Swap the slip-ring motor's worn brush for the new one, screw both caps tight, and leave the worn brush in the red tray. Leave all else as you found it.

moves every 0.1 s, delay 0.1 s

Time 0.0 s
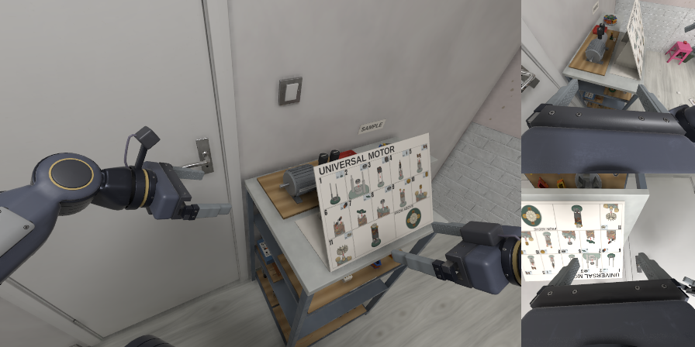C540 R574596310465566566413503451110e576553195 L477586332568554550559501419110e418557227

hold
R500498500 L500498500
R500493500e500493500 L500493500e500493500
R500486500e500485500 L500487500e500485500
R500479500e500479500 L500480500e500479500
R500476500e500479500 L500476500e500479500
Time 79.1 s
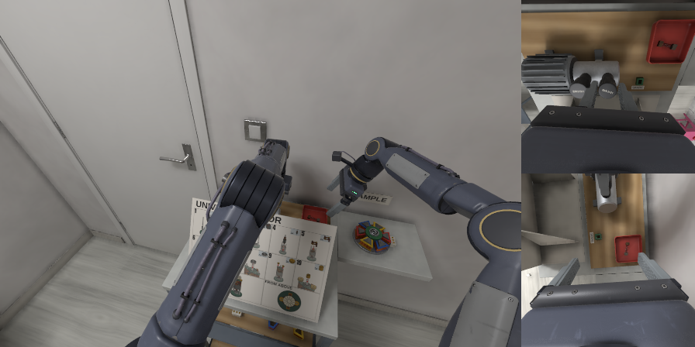C540 R558641376459591510524501597110e594574294 L513658388500600500594500466038e497572316

hold
hold
hold
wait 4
L500499498500514500500
L500499498500528500500
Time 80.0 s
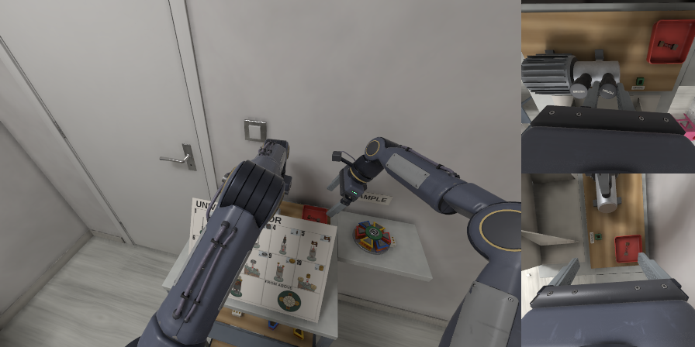C540 R558641376459591510524501597110e594574294 L512658388500600500593500464030e497572316

L500499498500541500500
L500499498500549500500
L500499498500554500500
L500499499500554500500
L500499499500554500500
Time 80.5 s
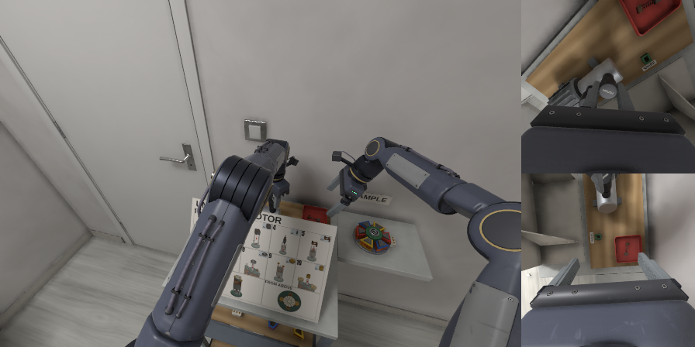C540 R558641376459591510524501597110e594574294 L513658388500600500537500407030e491570318

L500499499500554500500
L500499498500554500500
L500499498500554500500
L500499498500552500500
L500499498500554500500
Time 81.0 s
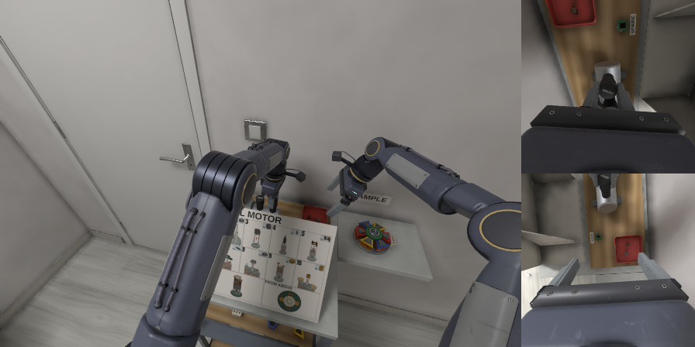C540 R558641376459591510524501597110e594574294 L512658388500600500442500419030e484569321

L500499498500553500500
L500499498500552500500
L500499498500552500500
L500499498500553500500
L500499498500555500500
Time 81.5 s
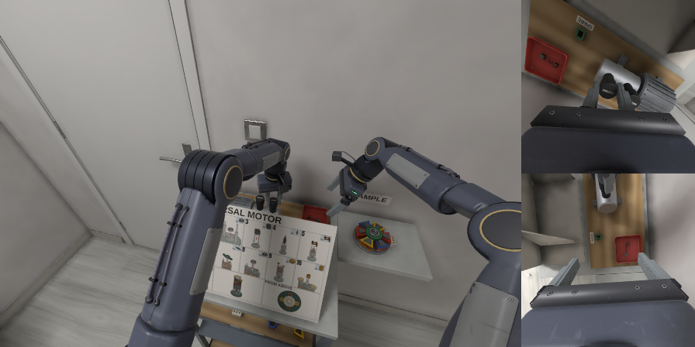C540 R558641376459591510524501597110e594574293 L513658388500600500400500503030e477570324

L500499498500554500500
L500499498500554500500
L500499498500553500500
L500499499500553500500
L500499499500554500500
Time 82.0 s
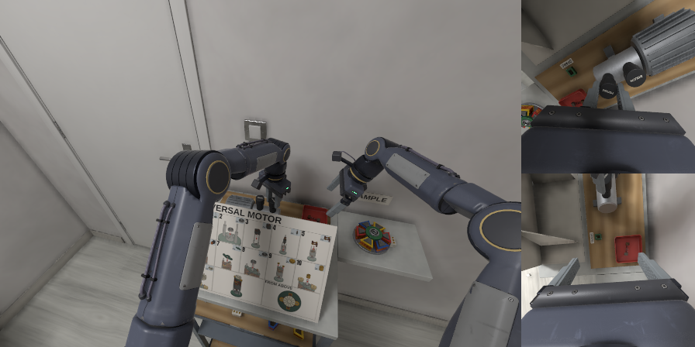C540 R558641376459591510524501597110e594574293 L513658388500600500449500586030e471572327

L500499499500553500500
L500499498500553500500
L500499498500554500500
L500499498500554500500
L500499499500553500500
